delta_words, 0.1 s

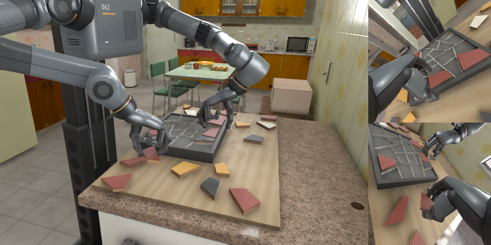R -90 335 647, 1 100 0, 94 -1 34, 34, tips 17 21 124, 26 72 124, 6 71 124, -13 41 59. L 114 321 819, 2 100 0, 97 -2 -25, 61, tips 17 -9 124, 27 -87 125, 6 -85 125, -13 -40 66. Base. Camera 414, 1 36 93, 100 -2 0

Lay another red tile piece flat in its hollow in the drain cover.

R right 27 up 16 away 34 tipaway 1 ccw 11 tipleft 1 close 15t501514497i499493498m500494498r500501498 L right 42 up 1 away 42 tipaway 1 ccw 14 tipleft 1 close 5t500497500i500501500m500503500r500499500 B500500500
